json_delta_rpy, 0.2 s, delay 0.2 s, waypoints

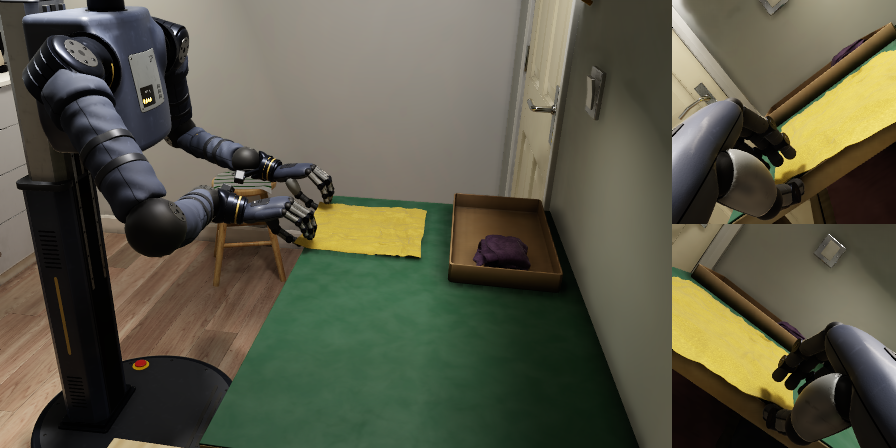R 452 -41 818, 65 8 -75, 75 8 66, 23, tips 15 27 124, 21 65 125, 4 65 125, -12 63 122, -27 65 109. L 460 166 817, 64 -14 -75, -74 15 -66, 20, tips 15 -29 124, 21 -63 125, 4 -64 125, -12 -63 122, -28 -65 109. Base. Camera 664 -1241 1360, -11 91 -39, 99 12 1

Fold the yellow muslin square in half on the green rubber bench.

{"right": {"position": {"x": -1.9, "y": -0.3, "z": 1.2}, "rotation": {"roll": -0.3, "pitch": 0.3, "yaw": 0.0}, "grip": 0.09, "thumb": {"thumb_x": 0.1, "thumb_y": 6.9, "thumb_z": 0.0}, "index": {"index_x": 0.0, "index_y": -8.2, "index_z": 0.1}, "middle": {"middle_x": 0.0, "middle_y": -8.2, "middle_z": 0.1}, "ring": {"ring_x": 0.0, "ring_y": -7.5, "ring_z": 0.0}, "little": {"little_x": -0.3, "little_y": -7.9, "little_z": 0.0}}, "left": {"position": {"x": -2.2, "y": 1.7, "z": 2.0}, "rotation": {"roll": 0.1, "pitch": 0.3, "yaw": 0.0}, "grip": 0.07, "thumb": {"thumb_x": 0.1, "thumb_y": -6.5, "thumb_z": 0.0}, "index": {"index_x": 0.0, "index_y": 8.2, "index_z": 0.1}, "middle": {"middle_x": 0.0, "middle_y": 8.2, "middle_z": 0.1}, "ring": {"ring_x": 0.0, "ring_y": 6.8, "ring_z": 0.0}, "little": {"little_x": -0.1, "little_y": 7.9, "little_z": 0.0}}}
